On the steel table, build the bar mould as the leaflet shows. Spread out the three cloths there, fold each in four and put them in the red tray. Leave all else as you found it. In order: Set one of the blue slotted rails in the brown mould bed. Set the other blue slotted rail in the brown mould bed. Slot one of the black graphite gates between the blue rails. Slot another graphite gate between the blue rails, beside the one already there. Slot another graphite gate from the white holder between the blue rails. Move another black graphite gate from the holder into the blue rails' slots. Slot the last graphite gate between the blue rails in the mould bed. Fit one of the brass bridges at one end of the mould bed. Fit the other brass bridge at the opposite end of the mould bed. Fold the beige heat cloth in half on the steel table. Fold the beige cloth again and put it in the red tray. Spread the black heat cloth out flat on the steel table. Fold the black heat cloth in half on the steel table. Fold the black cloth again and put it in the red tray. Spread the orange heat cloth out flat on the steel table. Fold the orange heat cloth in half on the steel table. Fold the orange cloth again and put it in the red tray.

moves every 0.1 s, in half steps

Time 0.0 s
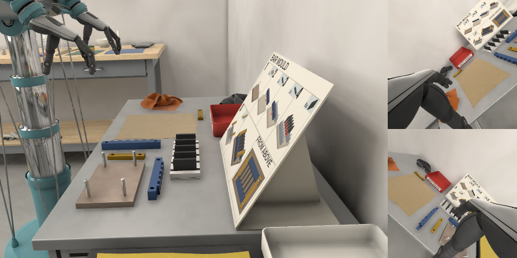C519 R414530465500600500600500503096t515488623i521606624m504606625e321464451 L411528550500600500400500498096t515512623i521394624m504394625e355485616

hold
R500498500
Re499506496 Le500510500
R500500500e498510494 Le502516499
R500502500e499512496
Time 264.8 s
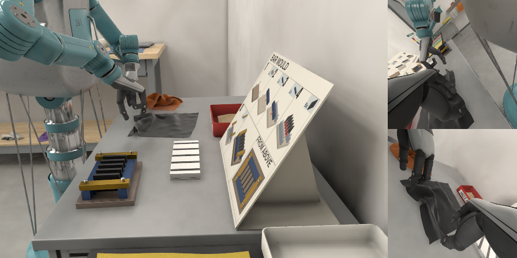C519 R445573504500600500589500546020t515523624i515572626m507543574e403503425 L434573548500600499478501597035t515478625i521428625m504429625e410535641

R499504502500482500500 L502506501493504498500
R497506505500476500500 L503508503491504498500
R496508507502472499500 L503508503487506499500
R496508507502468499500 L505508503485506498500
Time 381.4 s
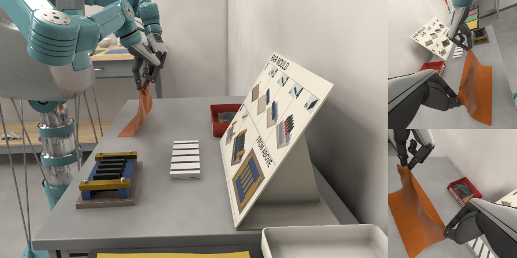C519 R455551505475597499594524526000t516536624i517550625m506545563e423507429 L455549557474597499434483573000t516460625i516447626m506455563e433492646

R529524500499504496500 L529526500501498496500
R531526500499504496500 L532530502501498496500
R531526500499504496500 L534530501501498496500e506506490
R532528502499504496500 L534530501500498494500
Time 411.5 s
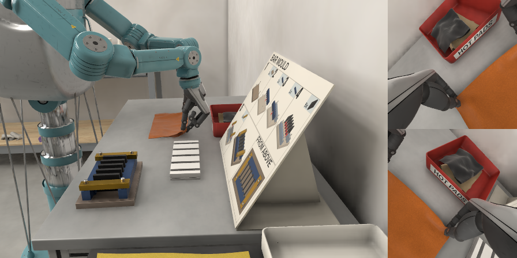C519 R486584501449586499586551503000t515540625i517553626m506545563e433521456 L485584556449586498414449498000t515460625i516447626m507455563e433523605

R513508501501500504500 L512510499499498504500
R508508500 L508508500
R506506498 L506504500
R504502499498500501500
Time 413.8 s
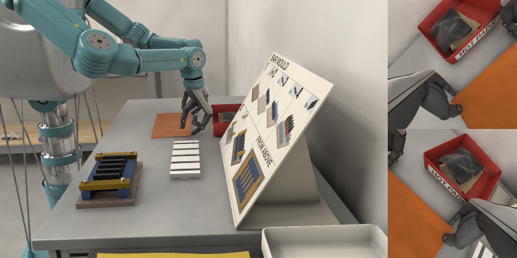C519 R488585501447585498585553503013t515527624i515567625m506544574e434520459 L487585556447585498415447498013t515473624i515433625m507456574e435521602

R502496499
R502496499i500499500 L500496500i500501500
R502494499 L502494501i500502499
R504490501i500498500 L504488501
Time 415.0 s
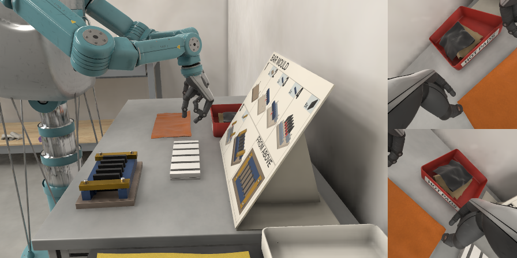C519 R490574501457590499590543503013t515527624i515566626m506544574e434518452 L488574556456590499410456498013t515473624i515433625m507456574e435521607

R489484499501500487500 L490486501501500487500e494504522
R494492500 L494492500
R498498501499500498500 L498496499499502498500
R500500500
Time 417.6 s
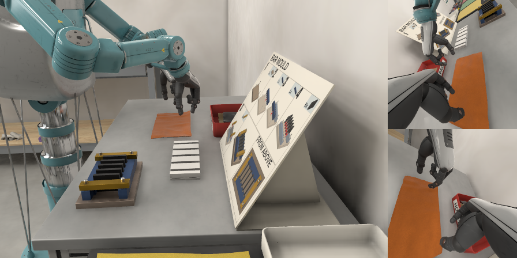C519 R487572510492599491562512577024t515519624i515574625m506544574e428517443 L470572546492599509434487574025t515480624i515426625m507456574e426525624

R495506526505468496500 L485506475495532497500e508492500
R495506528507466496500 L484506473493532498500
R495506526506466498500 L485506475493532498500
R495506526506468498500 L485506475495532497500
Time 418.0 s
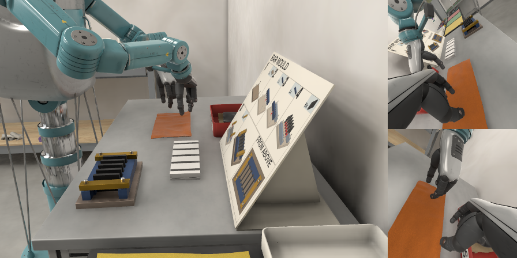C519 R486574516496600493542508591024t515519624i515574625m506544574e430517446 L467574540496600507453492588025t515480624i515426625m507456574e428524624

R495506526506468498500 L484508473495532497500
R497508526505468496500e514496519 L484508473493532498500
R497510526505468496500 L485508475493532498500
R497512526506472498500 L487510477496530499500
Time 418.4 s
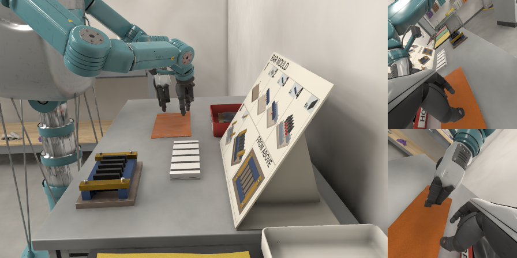C519 R485575522499600497520503598024t515519624i515574625m506544574e433517450 L464575534499600503475497597025t515480624i515426625m507456574e429523621

R496516524504476499500 L491516475496526499500
R498520521504478499500 L494520477498522499500
R497522519502482499500 L497524482498518499500
R498524517502486499500 L498524484498514501500
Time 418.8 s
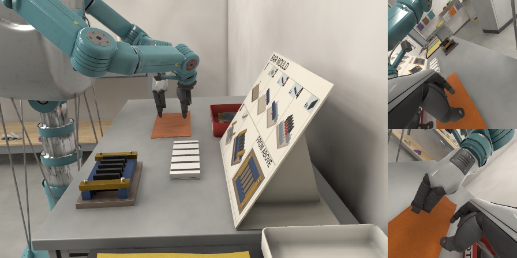C519 R485579526500600500505500600024t515519624i515574625m506544574e435519456 L463579530500600501491499600025t515480624i515426625m507456574e431523617

R497524513500490500500 L499526488498510501500
R498524509500494500500 L498524492500506500500
R499522504 L499520498500504500500
R501518502 L499518498
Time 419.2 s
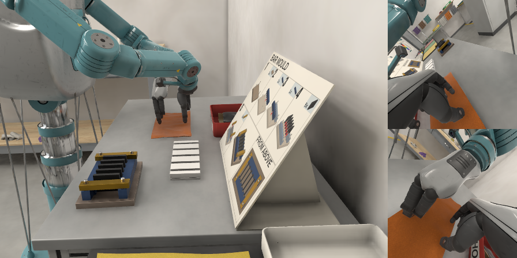C519 R484584529500600500498500600024t515519624i515574625m506544574e435520460 L463584528500600501498499600025t515480624i515426625m507456574e430525613

R500512500500500500500 L499512498
R500508500 L500508500
hold
hold
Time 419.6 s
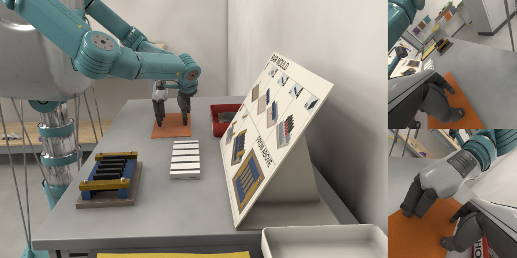C519 R484586529500600500498500600024t515519624i515574625m506544574e435521461 L463586528500600500498500600025t515480624i515426625m507456574e430525613

L500500500
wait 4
R502502499 L500502500
R500506500 L500504500
R500508500 L500506500
R500508500 L500506500
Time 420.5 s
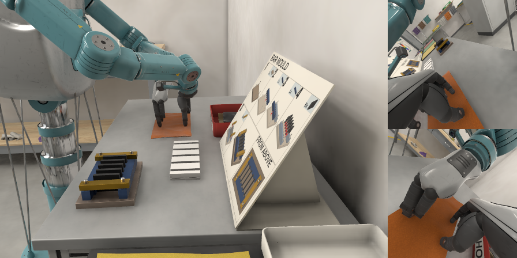C519 R484587529500600500498500600024t515519624i515574625m506544574e434521462 L463587528500600500498500600025t515480624i515426625m507456574e430525613

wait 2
R499506498
L500506500
Lt501500500
Ri500501500 Li500499501
Rt499501501
Li500498501
hold
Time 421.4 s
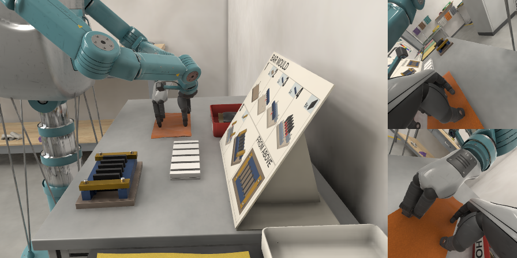C519 R484587529500600500498500600024t515519625i515574625m506544574e435521462 L463587527501600500498500600024t515481624i515427626m507456574e430525612

hold
Rt500507500i500495500 Lt500495500i500505500
Li500506500
Rt500507499i500495500 Li500506500
Rt500507499i500495500 Lt500496500i500507500
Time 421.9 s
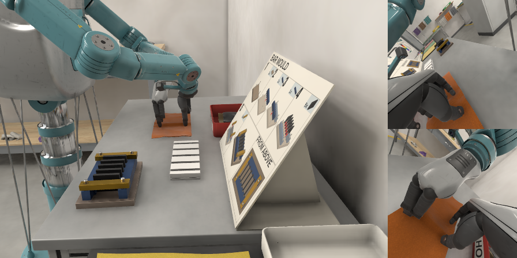C519 R484587529500600500498500600018t515524625i515570625m506544574e435521462 L463587527501600499498501600018t515477624i515431626m507456574e430526612

Rt500506499i500495500 Lt500496500i500507500
Ri500495500 Lt500496500i500507499
Rt500504500i500494500 Lt500496500i501507499
Ri500494500 Lt500496500i501507500
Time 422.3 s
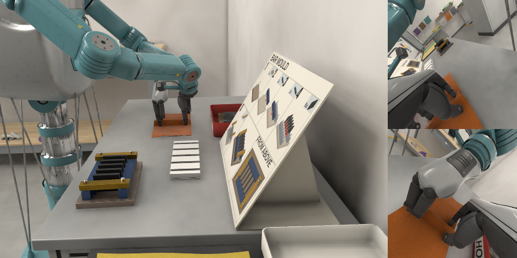C519 R484587529501600500498500600010t515529624i515565626m506544574e435521462 L463587527500600500498501600011t515473624i515438625m507456574e430526612

R499508498t500503500i501494500 Lt500496500
Rt500504500i501494500 L499508504t500495500i501505500
Rt500504500i501494500 Lt500495500i501506500
Rt499504500i500494500 Lt500495500i501506500
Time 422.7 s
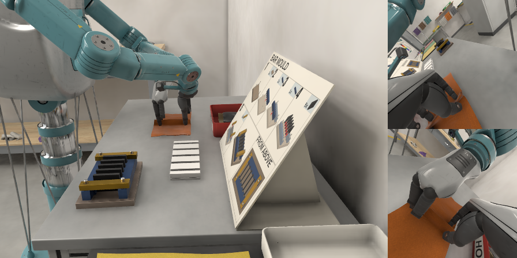C519 R485587529501600500498500600003t516532624i516558626m506544574e435521462 L463587527501600499498501600003t515468624i516444626m507456574e430526612

Rt499504500i500493500 Lt500495500i501506499
Rt499505500i501493499 Lt500495500i501507498
Rt499505500i501493499 Lt500494499i500503499
Rt499501500i501493498 Lt500496499
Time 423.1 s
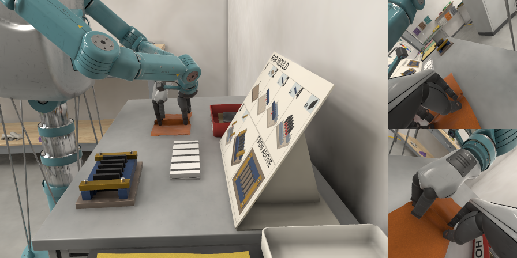C519 R484587529500600500498500600000t516534625i516554626m506544574e435521462 L463587527501600500498500600000t515465625i516447626m507456574e430526612

Rt500509497i502490497 Lt501486495i502514495m500500499
R499508498t502522492i504479491m500500497 L501508502t503475490i505526488m500500497
Rt503533486i506470484 Lt504467484i507534481
Rt503535484i506468482m500500497 Li507532482m500500497
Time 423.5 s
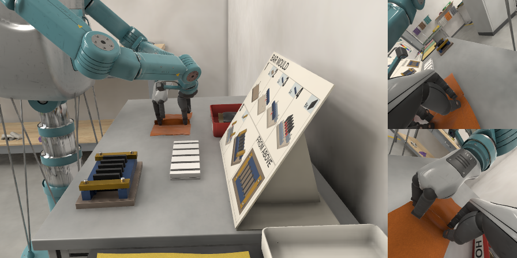C519 R484587529500600500498500600000t516535625i517550625m506544572e435521462 L463587527501600500498500600000t515463624i517448626m507456572e430525612

Rm500500497 L499506504m500500497
Rm500500497 Lm500500497
Rm500500497 L499508504i507532482m500500497
Rm500500497 Lm500500497
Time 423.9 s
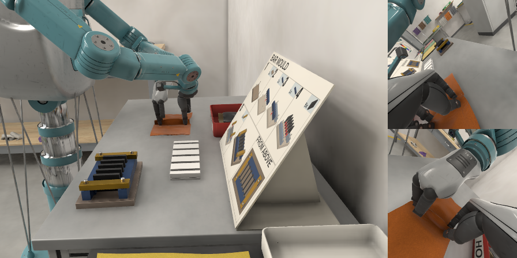C519 R484587529500600500498500600000t516535625i517550625m506544569e435521462 L463587527501600500498500600000t515462624i517448626m507456568e430525612

Rt503534484m500500497 Lm500500497
Rm500500497 Lm500500497
Rm500500497 Lm500500497
hold
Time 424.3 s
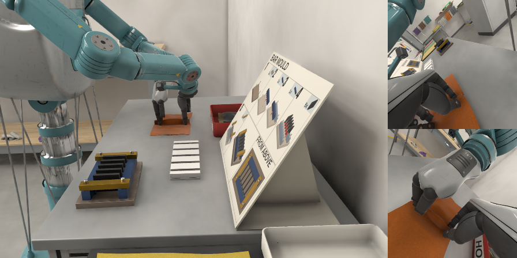C519 R484587529500600500498500600000t516535625i517550625m506544565e435521462 L463587527501600500498500600000t515462624i517448626m507456564e430525612

Rm500501498 L499510504m500499498
hold
L499508504
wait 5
L499506504
R499504498 L499504504
R499498498 L499498504
R499494498 L501494502
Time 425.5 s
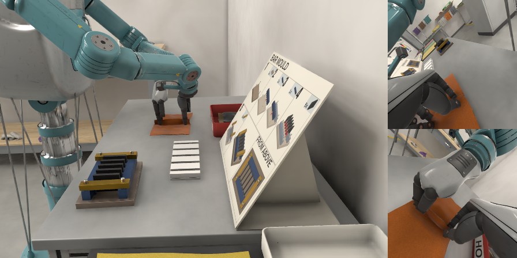C519 R484587529500600500498500600000t516536625i517550625m506545563e434521461 L463586528500600500498500600000t515462624i517448626m507455563e430525613

R499488498t503534484 L501488502
R499484498 L500482500
R499482498501498502500 L500480500
R501482498 L502480499
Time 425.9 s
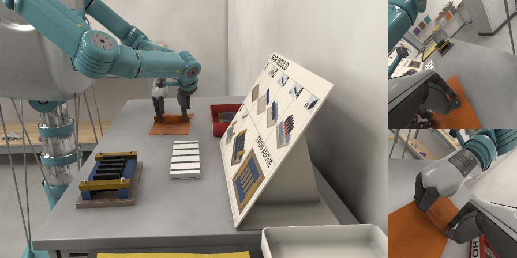C519 R484584528500600500498500600000t516536625i517550625m506545563e435520460 L463583528500600500498500600000t515462624i517448626m507455563e430524614

R501478498500500500500 L502478501
R502474499499500498500 L502474501502500499500
R502466501501500496500 L502466501501500496500
R504462501501500496500 L505462503500500494500
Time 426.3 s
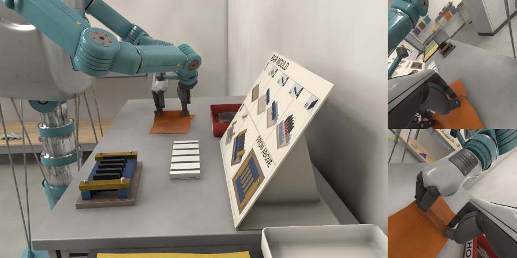C519 R485578528501600500498500600000t516536625i517550625m506545563e435518458 L463577528502600501498499600000t515462624i517448626m507455563e432523615

R506458500500500494500 L507458502500500494500
R507456502500500494500 L506456500500500494500
R507458504500500494500 L507458502500500494500
R507458504500500494500 L509458504500500494500
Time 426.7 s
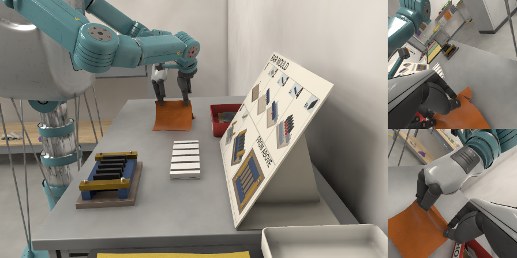C519 R486569529506600500498500600000t516536625i517550625m506545563e436516455 L465568529507600501498499600000t515462624i517448626m507455563e434520617

R512458507500500492500 L512460507500500492500
R517460510499500490500 L517462510499500490500
R522462513501500487500 L522462513501500487500
R525464514500500485500 L525464514501500487500
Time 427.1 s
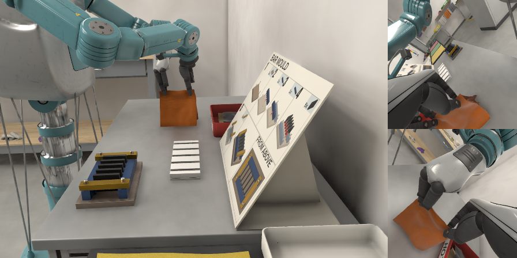C519 R490560530513599500498500600000t516536625i517550625m506545563e438513455 L468560531514599501498499600000t515462624i517448626m507455563e436516620

R527466513500500485500 L527464513501500487500
R527466515500500485500 L527466515500500485500
R529468517500500485500 L529468515500500485500
R532470518500500485500 L531470516500500485500
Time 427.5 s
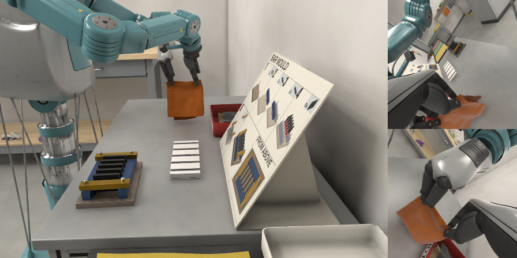C519 R496553534524597500498500600000t516536625i517550625m506545563e441510457 L475553534524597501498499600000t515462624i517448626m507455563e437513622

R536474519502500485500 L536474519500500485500
R541478522502500485500 L541480522500500485500
R544482523500500484500 L544484523500500485500
R544486523500500484500 L544486523500500485500
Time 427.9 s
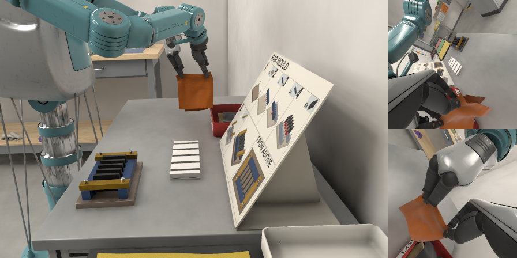C519 R505548538534594501498500600000t516536625i517550625m506545563e444507462 L483548538534594501498500600000t515462624i517448626m507455563e438510625

R546486523500500484500 L546486523502500483500
R546486523500500485500 L544486523502500485500
R541488522500500485500 L541486522500500485500
R536488519501500487500 L536488519499500488500
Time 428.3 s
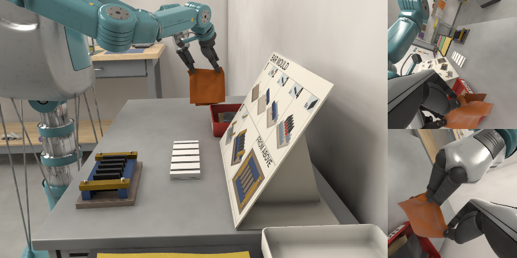C519 R515545543544590501498500600000t516536625i517550625m506545563e446505469 L493545543544590502498499600000t515462624i517448626m507455563e438508627

R527492513502500491500 L525492514500500492500
R517496508500500494500 L515496508501500496500
R507498504 L507498504
L502498501499500498500
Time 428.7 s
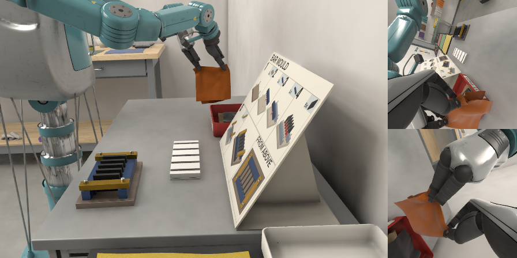C519 R519544545548588501498500600000t516536625i517550625m506545563e447504472 L497544545548588502498499600000t515462624i517448626m507455563e438507628

hold
hold
hold
hold
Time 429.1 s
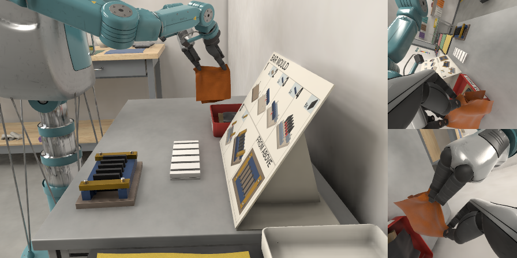C519 R519544545548588501498500600000t516536625i517550625m506545563e447504472 L497543545548588502498500600000t515462624i517448626m507455563e438507628

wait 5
B503500500
B513500500
L502502499 B527500499
B539500499
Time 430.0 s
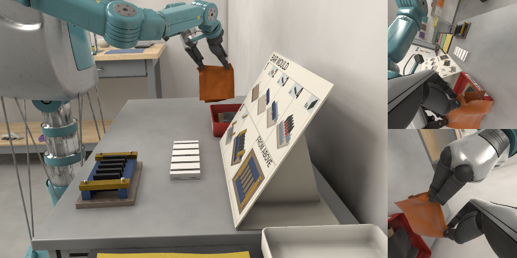C519 R524543545548587501498500600000t516536625i517550625m506545563e453504472 L502543545549587502498500600000t515462624i517448626m507455563e444507628

B542500499
B535500500
B519500500
hold
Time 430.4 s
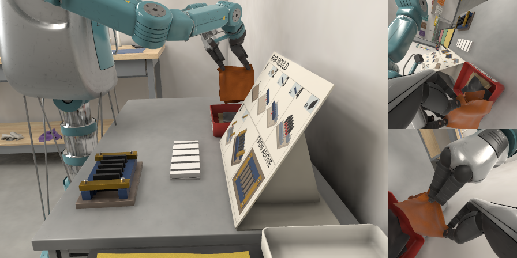C519 R540544545548588501498500600000t516536625i517550625m506545563e468504472 L519544545548588501498500600000t515462624i517448626m507455563e459507628

hold
hold
hold
hold
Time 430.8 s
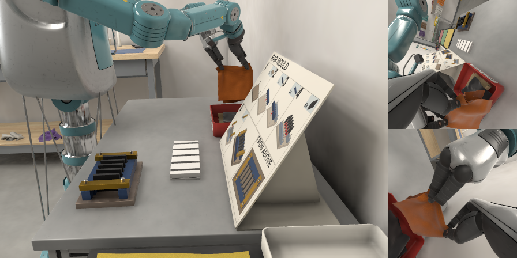C519 R539544545548588501498500600000t516536625i517550625m506545563e467504472 L517544545548588501498500600000t515462624i517448626m507455563e458507628

hold
hold
hold
hold
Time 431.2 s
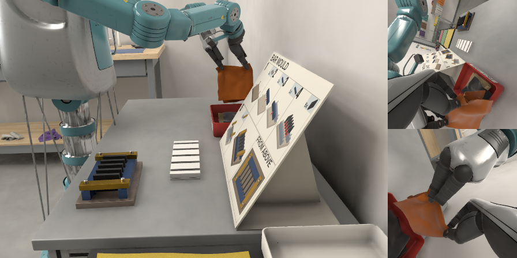C519 R539544545548588501498500600000t516536625i517550625m506545563e467504472 L517543545548588501498500600000t515462624i517448626m507455563e458507628

hold
hold
hold
hold
R501502502 L501502502
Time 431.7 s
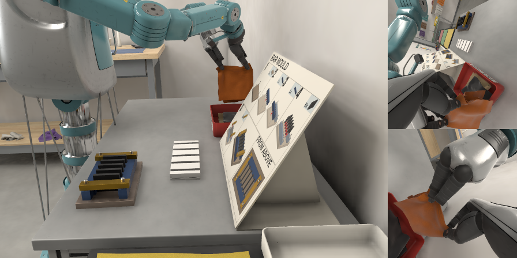C519 R539544545548588501498500600000t516536625i517550625m506545563e467504472 L517544545548588501498500600000t515462624i517448626m507455563e458507628

R502504506 L502504506
R501508512 L501508510
R502510516499500498500 L502512516499500498500
R503514520 L503514518
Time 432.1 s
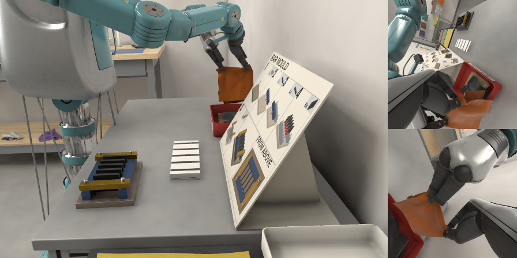C519 R539545547548587501498500600000t516536625i517550625m506545563e467504474 L518545547549587501498500600000t515462624i517448626m507455563e457508630

R505516519499500498500 L503516520499500498500
R505518519501500498500 L505516517
R506518515 L504518515
R505522509499500498500 L505522509
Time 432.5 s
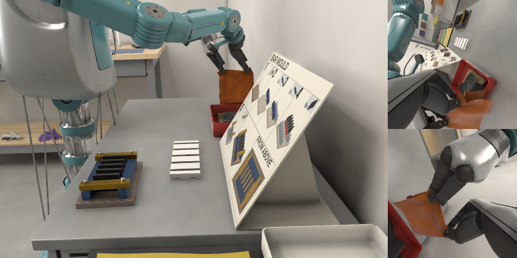C519 R540549551550587501498500600000t516536625i517550625m506545563e467505479 L519549551549587501498500600000t515462624i517448626m507455563e455509632

R505522505i506468482 L505524503
R505522496 L504522493499500498500
R503520489 L503518487499502498500
R502516479498502501500t503535483i506468481 L500514479
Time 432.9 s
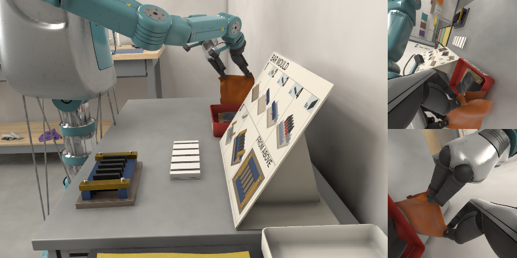C519 R541553551550587501498500600000t516536625i517550625m506545563e466507480 L519553550550587501498500600000t515462624i517448626m507455563e455511631

R502510470 L501510473498502501500
R501508466498502499500 L501508466
R501508466 L501506465496500501500
R501508466498502501500 L499506465496500499500
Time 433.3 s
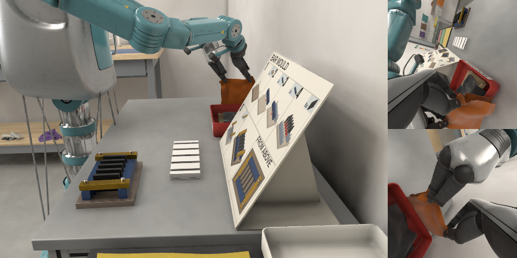C519 R541555544550586499499502600000t516536625i517550625m506545563e465508475 L520555543550587499499502600000t515462624i517448626m507455563e456512626

R501506466 L499506467498502499500
R501506466498500499500 L500508469
R502508468496500499500 L502508468498502501500
R502510468 L500508469
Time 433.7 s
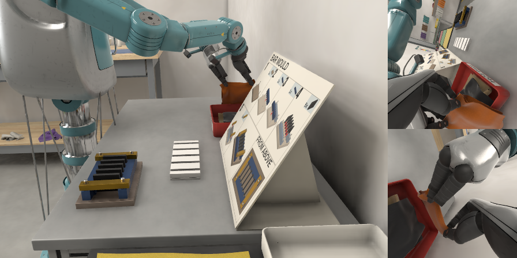C519 R542557537550586497500504600000t516536625i517550625m506545563e464509470 L520557536550587497500503600000t515462624i517448626m507455563e457514620

R500510471498502501500 L500508471498500499500
R500510469498502501500 L500508471498500499500
R500508471 L500508471
R503508472498500501500 L501508473498502501500
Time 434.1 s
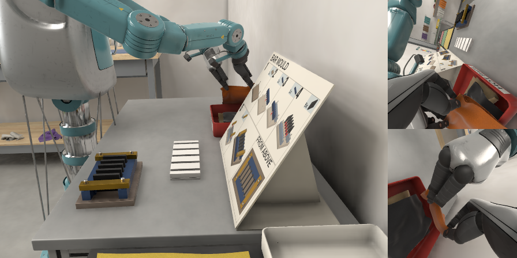C519 R542558530550586495501505600000t516536625i517550625m506545563e463510466 L520559530550586496501505600000t515462624i517448626m507455563e458515615

R502508477 L500508477
R502506483498502499500 L500504484
R501504489 L499502490
L500500494
